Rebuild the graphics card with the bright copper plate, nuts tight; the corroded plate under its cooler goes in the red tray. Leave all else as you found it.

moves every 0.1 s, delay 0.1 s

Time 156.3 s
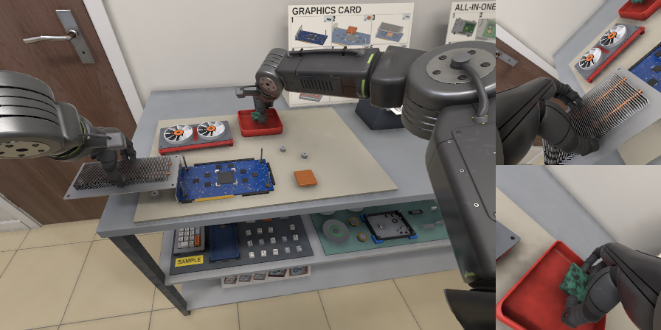C545 R507592387500600500485500599024t513514590i513564591m505538553r491535547l482535543e563534311 L440575318501600500515500401053t513494605i520428606m505428605r491464547l482465543e384518248

R500515499498500500500t500499500i500500501r500499500
R500513500t499498500i500500501r500499500
R501512500t499497500i500500501
R501511499t498497500i500502501
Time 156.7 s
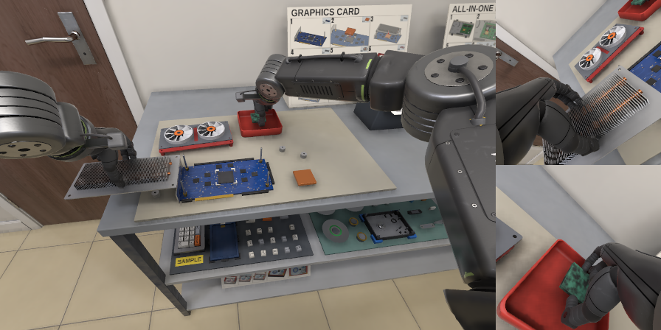C545 R507593388499600503485497599026t513513591i513566590m505538553r491535547l482535543e564535312 L440575318501600500515500401053t513494605i520428606m505428605r491464547l482465543e384519250

Rt500497500i500503502
R501510499i500504502
Ri499504503
Lt501484499m499508499
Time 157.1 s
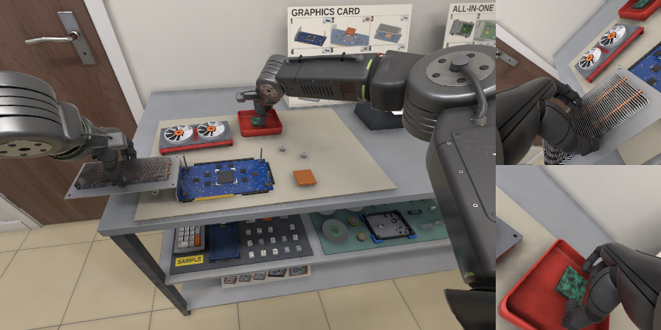C545 R507593388499600503485497599029t512510591i513567589m505538553r491535547l482535543e564535312 L440575318501600500515500401053t513494605i520428606m505428605r491464547l482465543e384519250

hold
Ri500502503
hold
R500501500e495498500
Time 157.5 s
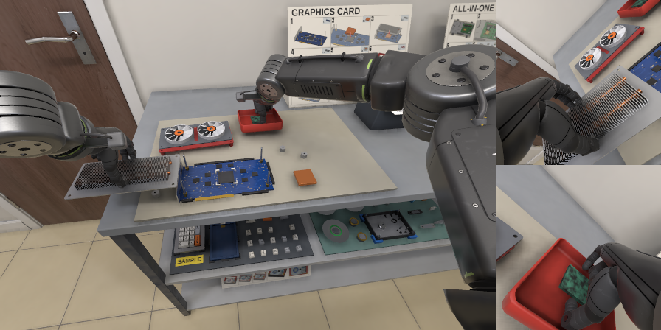C545 R507593388499600503485497599031t512510591i513570591m505538553r491535547l482535543e564535312 L440575318501600500515500401053t513494605i520428606m505428606r491464547l482465543e384519250

R500486500t500499500i500500502e496492498
R501472499i500499502e498487496
R502462496e500484495
R505463488i500499499m500499503r500500502l500499501
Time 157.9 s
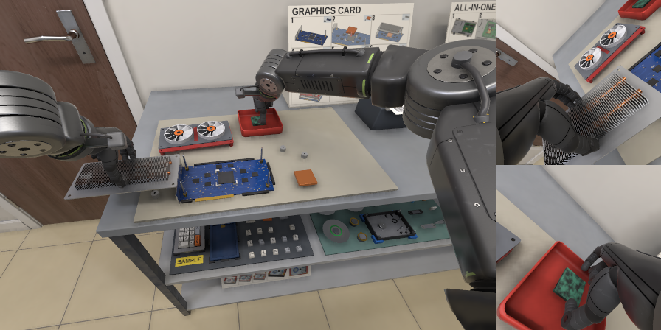C545 R507590387500600501485499599032t512510591i513570593m505538553r491535547l482535543e563533310 L440576318501600500515500401053t513494605i520428606m505428606r491464547l482465543e384518248

R508473479m500499506r500499505l500499503
R514484467i500500498m500499506r500499504l500499505
R520493453m500500505
R525497441m500500504r500500502e546481476
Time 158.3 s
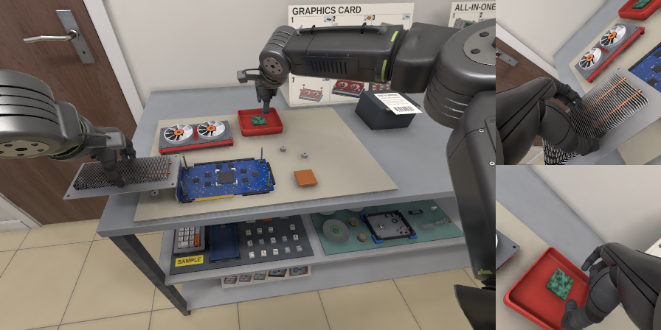C545 R509580382500600500485500599031t512509591i513569592m505537558r492534551l482534545e568527307 L440575318501600500515500401053t513494605i520428606m505428606r491464547l482465543e384518248

R528499434l500500501e548483472
R528499431499501500500r500500502l500500501e548487469
R528500430r500500502l500500501e546493469
R528500430l500500501e545497467
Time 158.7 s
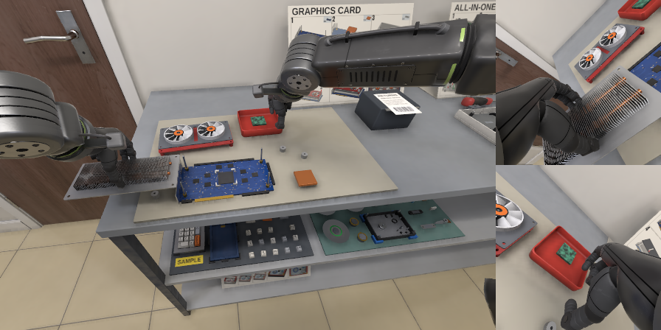C545 R517580363500600501485499599031t512509591i513570591m505537562r492534553l482533548e584521299 L440575318501600500515500401053t513494605i520428606m505428606r491464547l482465543e384519248

R529500430r500500502e544501466
R526501435l501500501e539504468
R522501445e532506473
R517506458e524507480
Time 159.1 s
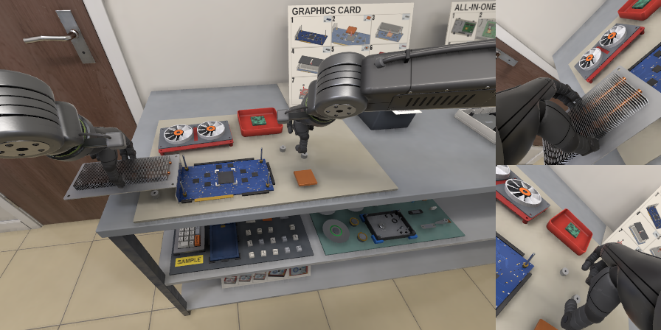C545 R526579341500600501486499599031t512509591i513570591m505537562r492533555l482533549e599521288 L440575318501600500515500401053t513494605i520428606m505428606r491464547l482465543e384519248

R511512472499501500500l500499501
R506514483
hold
hold
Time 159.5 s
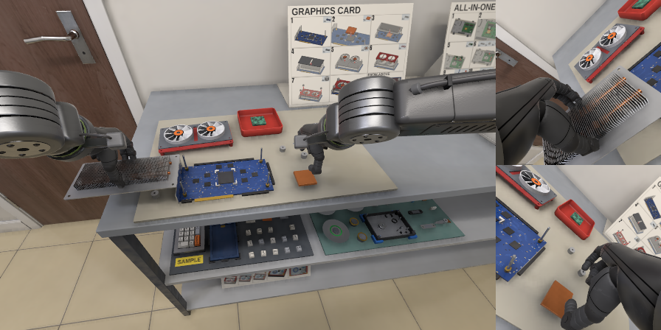C545 R530582330500600501486499599031t512509591i513570591m505537562r492533555l482533550e605523283 L440575318501600500515500401053t513494605i520428606m505428606r491464547l482465543e384519249

hold
hold
hold
R502509498500499500500
R502517498
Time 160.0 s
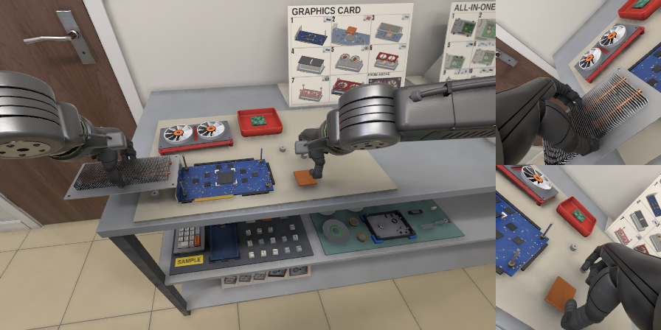C545 R531584330500600500487500599031t512509591i513570591m505537562r492533555l482532550e605524283 L440575318501600500515500401053t513494605i520428606m505428606r491464547l482465543e384519249

R503522497500499500500
R503521498500499500500
R502518498500499500500e503515505
R501515498e501515506
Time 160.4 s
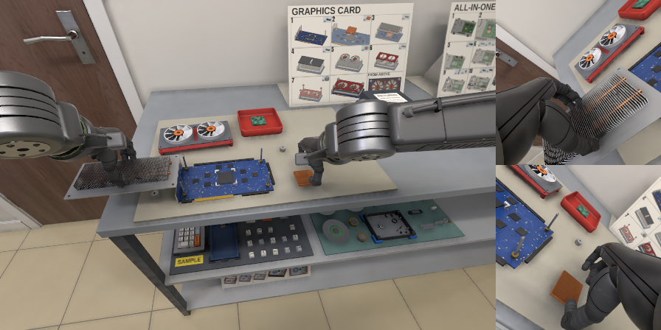C545 R531590329500600500486500599031t512509591i513570591m505537562r492533555l482532550e606527284 L440575318501600500515500401053t513494605i520428606m505428606r491464547l482465543e384519248

R501512499
R500510499t501503500i501497500
R500508499t501505500i501495500
R500505499
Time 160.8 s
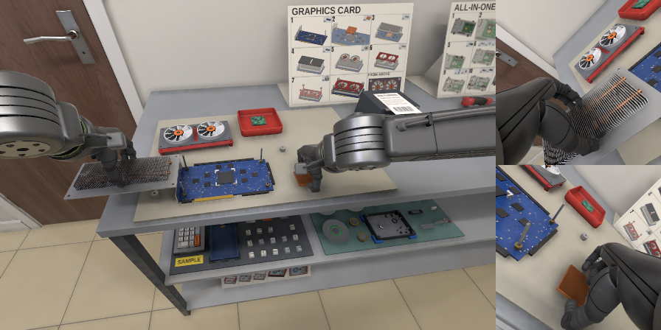C545 R532594329500600500485500599031t512510591i513569591m505537562r492533555l482532550e606531285 L440575318501600500515500401053t513494605i520428606m505428606r491464547l482465543e384518248

Ri500495500
Rt500499500i500499500
Rt500502499i500497499l500500499
Rt500505499i501495499m500500498r500500498l501500498
Rt500507499i501493498m500500497
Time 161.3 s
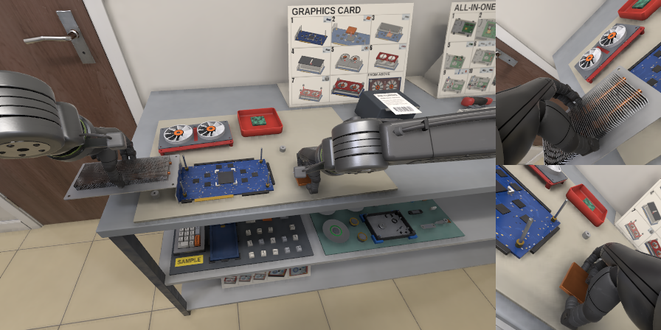C545 R532596329500600500485500599025t513513590i513565591m505537562r492533555l482532550e606531286 L440575318501600500515500401053t513494605i520428606m505428606r491464547l482465543e384519249

Rr500500497l501501498
Rt501507499i501493499m500500497l501500498
Rm500500497r500500498
Rr500500498l500500498
Rm500500497r500500498l500500498
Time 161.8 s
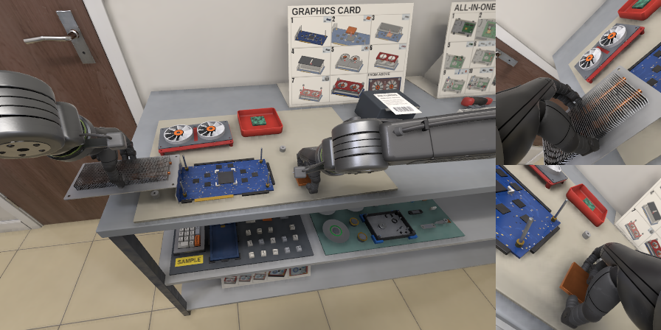C545 R532596329500600500485500599023t513514590i514564591m505537558r492533552l483533547e606531286 L440575318501600500515500401053t513494605i520428606m505428606r491464547l482465543e384519249

hold
Ri501493498m500500498r500500498l500500498
Rm500500498r500500498 Lt500485499i499508499m501508499
R499499499
hold
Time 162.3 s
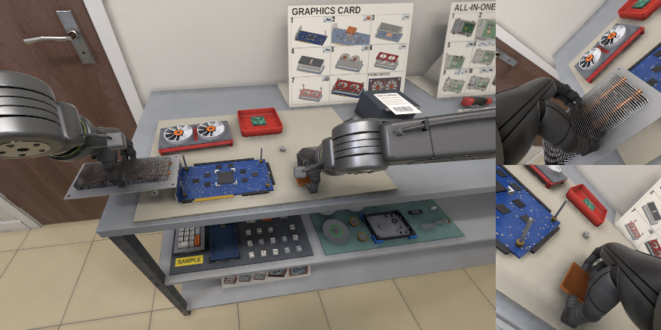C545 R532596329500600500485500599023t513514591i514564591m505537554r492533549l482533544e606531286 L440575318501600500515500401053t513494605i520428606m505428606r491464547l482465543e384519249

Rm500501499r500501499l500501499
hold
hold
R500494499
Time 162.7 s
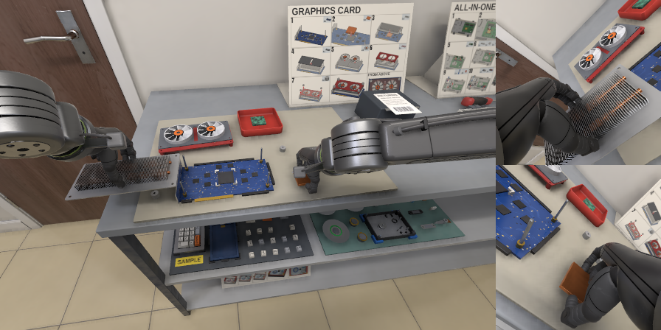C545 R531595329500600500485500599024t513514591i514564591m505538553r492534548l482534543e606531286 L440575318501600500515500401053t513494605i520428605m506428606r491464547l482465543e384519249

R500488499
R500476499r500501499l500501500
R500467498
R495466499
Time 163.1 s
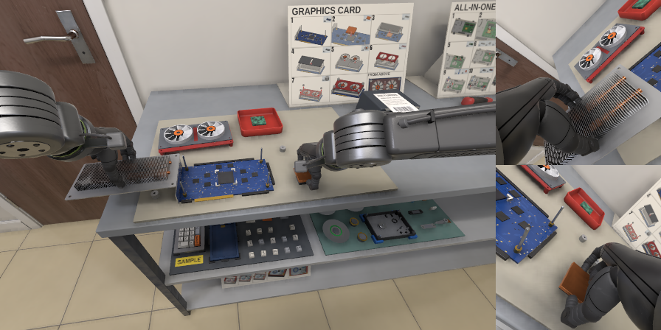C545 R531591329500600500485500599024t513514591i514564591m505538553r492534548l482534543e606530285 L440575318501600500515500401053t513494605i520428605m506428606r491464547l482465543e384519248

R487471499
R475481500r499501500e477479513
R463489500e465477522
R451495500e453476529
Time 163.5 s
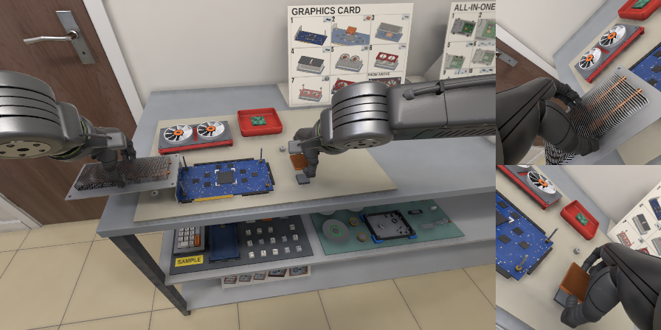C545 R526583329500600500485500599024t513514591i514564591m505538553r492535547l482535543e604525285 L440575318500600500515500401053t513494605i520428605m506428606r491464547l482465543e384519249

R442498500e443479532
R436498501e437482532
R434499500e434486529
R437499500e437491524
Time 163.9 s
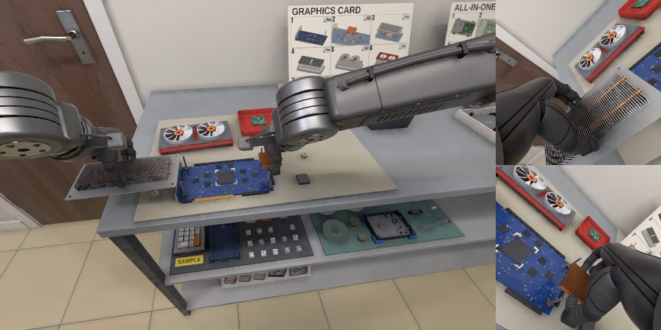C545 R508582330501600500485500599024t514514591i514564591m505538553r491536547l482535543e587518295 L440576318500600500515500401053t513494605i520428605m506428606r491464547l482465543e384518248

R442501500e442495519
R453508499
R465516499
R480525499
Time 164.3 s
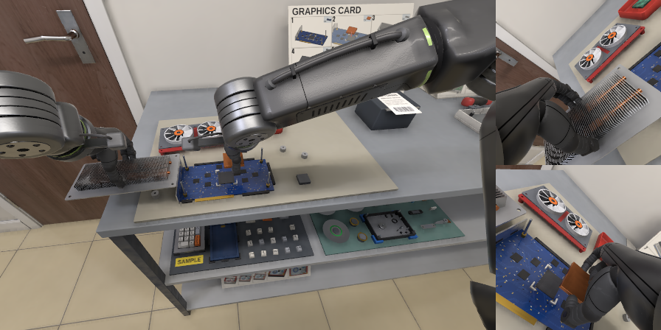C545 R490583330501600500485501599024t514514591i514564591m505538553r491536547l482535543e568515302 L440575318501600500515500401053t513494605i520428605m506428606r491464547l482465543e384518248

R491529499
R497522500
R500512499
hold
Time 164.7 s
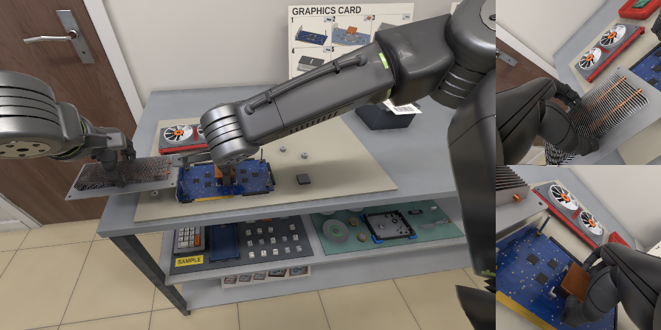C545 R486591330500600500485500599024t514514591i514564591m505538553r491536547l482535543e561519305 L440575318501600500515500401053t513494605i520428605m506428606r491464547l482465543e384518248

hold
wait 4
R502499500
hold
hold
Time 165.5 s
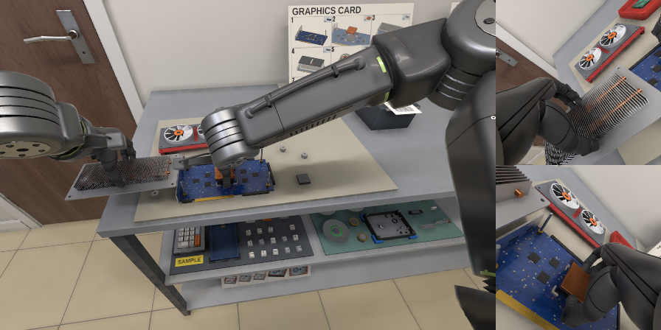C545 R486592330500600500485500599024t514514591i514564591m505538553r491536547l482535543e561520306 L440575318501600500515500401053t513494605i520428605m506428606r491464547l482465543e384518248

hold
hold
R501502499 Lt501484499m499508499
R501505499500499500500
R502508499
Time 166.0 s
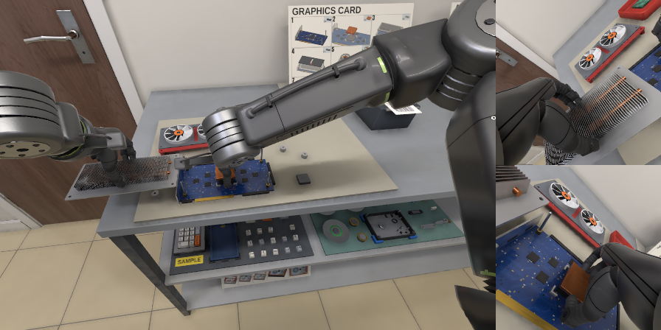C545 R487592330500600500485500599024t514514591i514564591m505538553r491536547l482535543e561520306 L440575318501600500515500401053t513494605i520428605m505428606r491464547l482465543e384518248

R502508499
R501506499
R501504499
Re498499500
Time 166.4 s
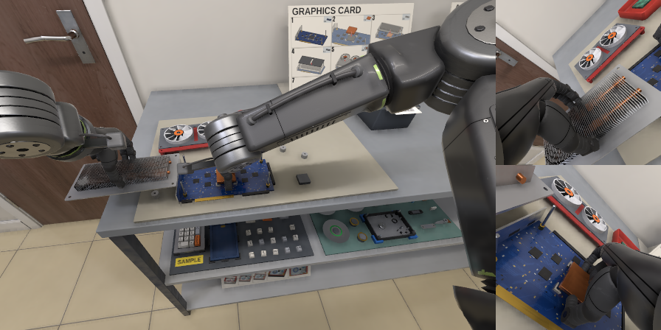C545 R487595330500600500484500599024t514514591i514564591m505538553r491536547l482535543e561522306 L440575318501600500515500401053t513494605i520428605m505428606r491464547l482465543e384518248

R501502499t500505499i501495499
Rt500502500i500498500
R501500499t500499500i500501500
Rt499498500i500501500
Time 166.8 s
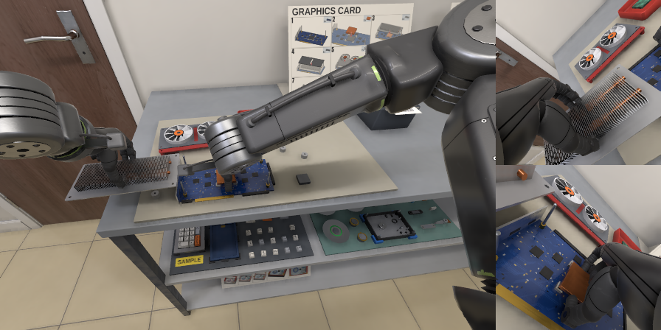C545 R487596330500600500484500599024t513514591i514564591m505538553r491536547l482535543e561521307 L440576318501600500515500401053t513494605i520428605m505428606r491464547l482465543e384519249

R501499500500499500500t499498500i500502500
Rt498498500i499503500
R501498499t500496501i499504500
Rt500496501
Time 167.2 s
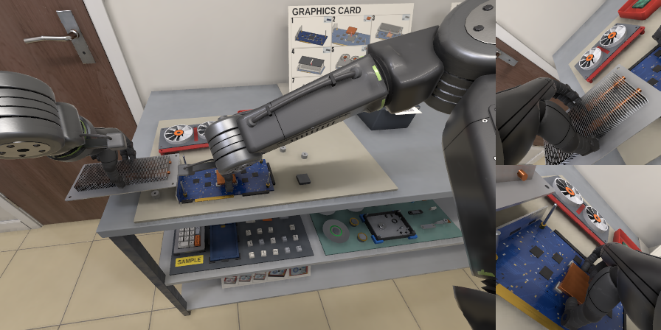C545 R487596330500600500483500599028t512511591i513567591m505538553r491536547l482535543e561521306 L440576318501600500515500401053t513494605i520428605m505428606r491464547l482465543e384519248

hold
Rt500499500
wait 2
R501487499t500501499m500499503r500500501l500500501 L513499502
R501474499m500500505r501497503l501498503 L525499505
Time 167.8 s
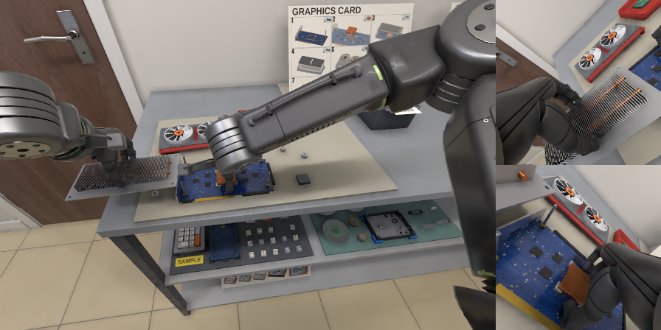C545 R487595330500600500483500599032t513508591i513569591m505538553r491536547l482535543e561521306 L440576318501600500515500401053t513494605i520428605m505428606r491464547l482465543e384519248

R502464500m500500505r500499505l501498504 L536499508
R504460500m500500505r500499503l500499502 L541500509e531482531
R509463500500498500500m500500504r500500502l500500501 L542500510e534483531
R517469500500496500500m500499504r500500502l500500501e523488487 L542500510e535485531
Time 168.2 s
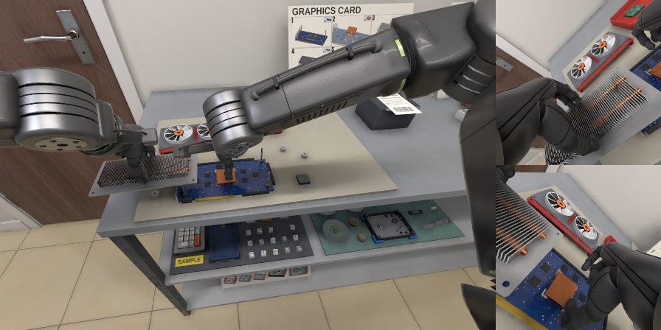C545 R487584330500600500483500599031t513509591i513569591m505537559r491534552l482533547e564517304 L451576321500600500515500401053t513494605i520428605m505428606r491464547l482465543e391514256

R528477501500493500500 L542500510e535487530
R536483501500491500500r500500502l500500501 L543501510e537489530
R544485501500488500500r500500502l500500501 L542504511e542490531
R550487502500487500500l500500501 L543504510e544491530
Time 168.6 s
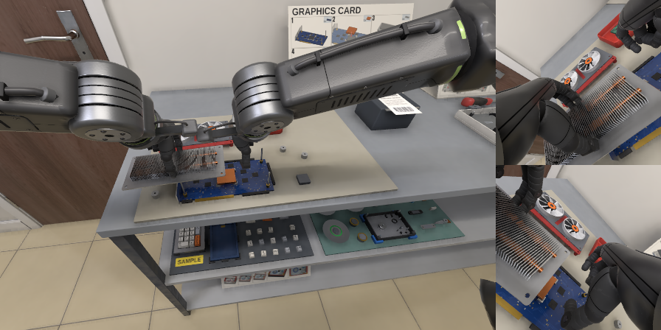C545 R497578331500600500475499597031t513509591i513569591m505536562r492534554l482533548e574515300 L465576324503600500514499401053t513494605i520428605m505428606r491464547l482465543e401510265

R556491503499486499500l500500501 L543501510e544492527
R557493503499486499500r500500501l500500501 L542499509e541495524
R553493503500486499500l501500501 L541499509e539497521
R546494502500488500500 L537500508501500500500e535499518
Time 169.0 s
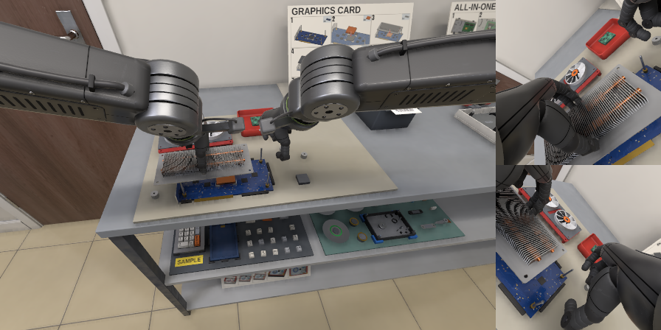C545 R514575332500600500460500592031t513509591i513569591m505536562r492534555l482533549e594520291 L478577328500600500515500401053t513494605i520428605m505428606r491464547l482465543e414507274

R530496501l501500501 L526499506
R516498500 L514499503
hold
hold
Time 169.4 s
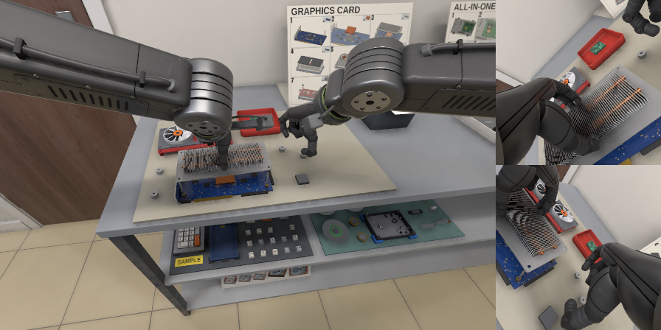C545 R523574333499600500452500588031t513509591i513569591m505536562r492534556l482533550e605526284 L486577330500600500515500401053t513494605i520428605m505428606r491464547l482465543e423507278

R499499499500500499500
hold
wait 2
L498499498
hold
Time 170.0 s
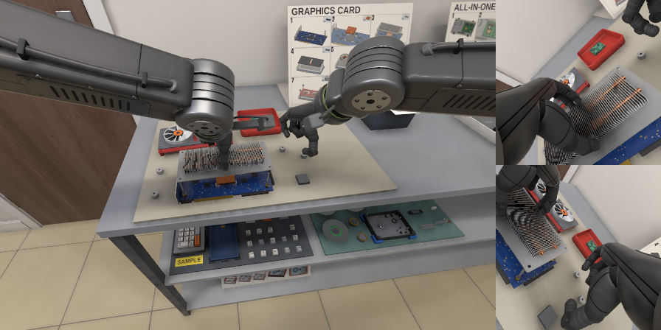C545 R524574333500600500452500588031t513509591i513569591m505536562r492534556l482533550e605526284 L486577330501600500515500401053t513494605i520428605m505428606r491464547l482465543e423507279

hold
hold
L499501499499501501500
L499504499499501502500
L499505499499501502500
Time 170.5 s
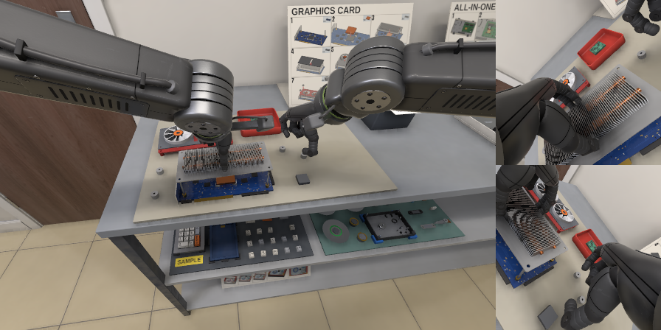C545 R524574333500600500452500588031t513509591i513569591m505536562r492534556l482533550e605526284 L486577330500600500515500401053t513494605i520428605m505428606r491464547l482465543e423507279

L499504499
hold
L499501499
hold
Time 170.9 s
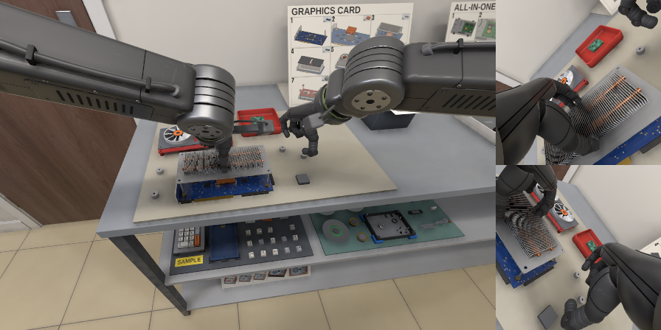C545 R524574333500600500452500588031t513509591i513569591m505536562r492534556l482533550e605526284 L486579330499600499514499401053t513494605i520428605m505428606r491464547l482465543e424508279

L498500498
hold
L499500497
L500500498
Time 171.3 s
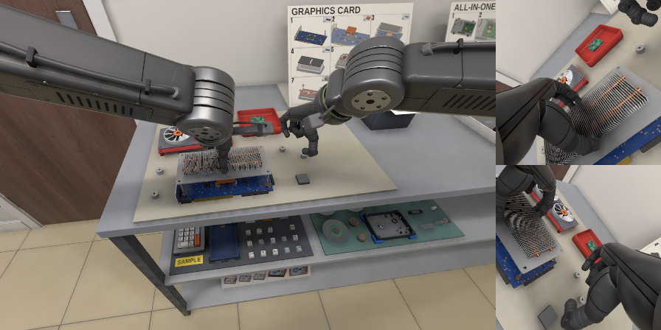C545 R524574333500600500452500588031t513509591i513569591m505536562r492534556l482533550e605526284 L486579330499600499514499401053t513494605i520428605m505428606r491464547l482465543e423508279

L501500498
L501500500
L500500501
L499499501
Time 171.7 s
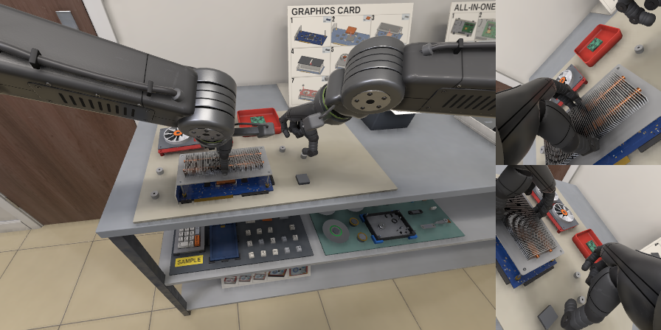C545 R524574333500600500452500588031t513509591i513569591m505536562r492534556l482533550e605526284 L486580330498600499514499401053t513494605i520428605m505428606r491464547l482465543e424508280

L497500500
L497500499
L497500497
L499500497
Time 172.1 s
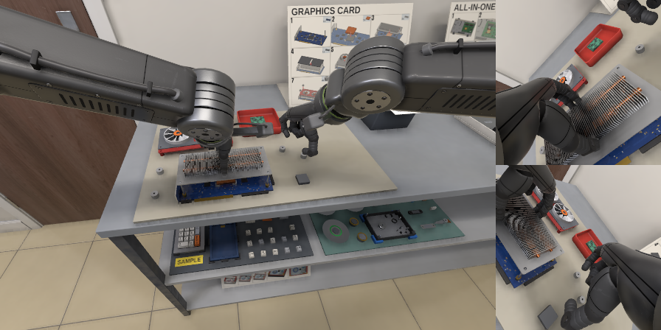C545 R524574333500600500452500588031t513509591i513569591m505536562r492534556l482533550e605526284 L486580330499600499514499401053t514494605i520428605m505428606r491464547l482465543e424508280

L500500497
hold
L500499499t499484499
L500500500
hold
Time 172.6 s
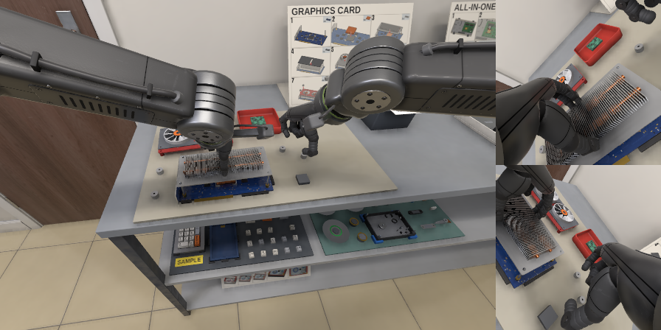C545 R524574333500600500452500588031t513509591i513569591m505536562r492534556l482533550e605526284 L486580330499600499514499401053t513494605i520428605m505428606r491464547l482465543e424508280

hold
L499500499
hold
hold
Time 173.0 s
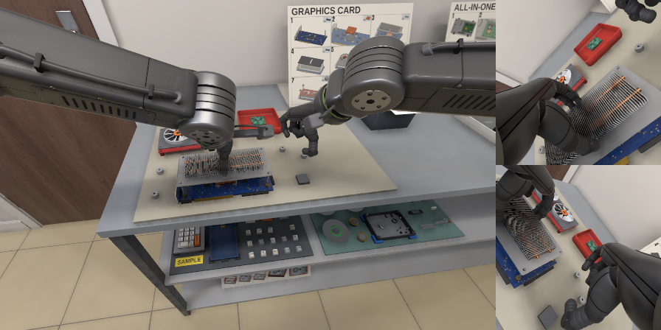C545 R524574333500600500452500588031t513509591i513569591m505536562r492534556l482533550e605526284 L486581330499600499514499401053t513494605i520428605m505428606r491464547l482465543e424509280

hold
L499503499
L499509499
L499513499
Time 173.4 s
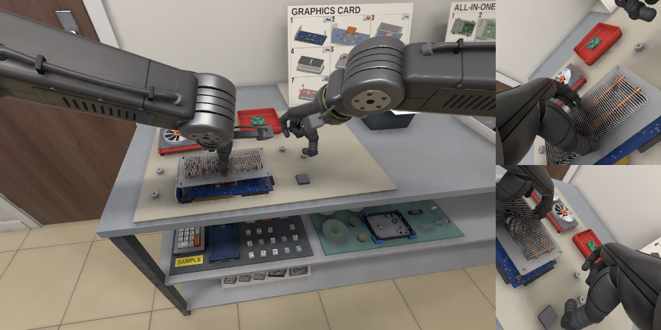C545 R524574333500600500452500588031t513509591i513569591m505536562r492534556l482533550e605526284 L486581330499600499514499401053t513494605i520428605m505428606r491464547l482465543e424509280

L499515498
L499514499e504505505
L499515498t500488499i500506500m500506499e504505505
Lt500496500i500502500m500502500
